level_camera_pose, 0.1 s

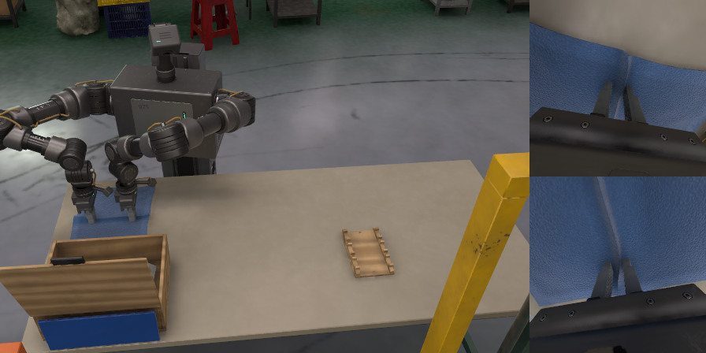R -587 1244 1293, 1 100 0, 10 0 -99, 18. L -448 1243 1307, 0 100 0, 10 0 -99, 20. Base. Camera 1259, 1 63 78, 100 -1 0
R353811573501600500510500401018 L388811577500600500510500401020 B500500500

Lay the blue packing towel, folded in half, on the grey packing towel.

R353812573501600500510500401015 L388812577500600500510500401015
